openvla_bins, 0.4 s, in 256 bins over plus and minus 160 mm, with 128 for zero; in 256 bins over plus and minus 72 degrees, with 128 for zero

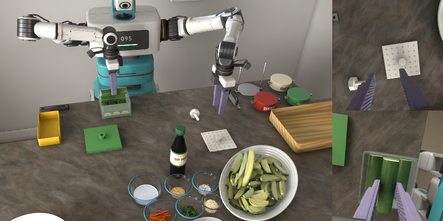R -232 -93 1602, -3 79 61, -25 -60 76, 33. L 214 -14 1468, -3 79 61, 25 60 -76, 50. Base. Camera 1022, 3 -79 -61

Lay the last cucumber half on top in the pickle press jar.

128 136 135 128 128 128 61 128 128 128 128 128 128 100 128 128 128
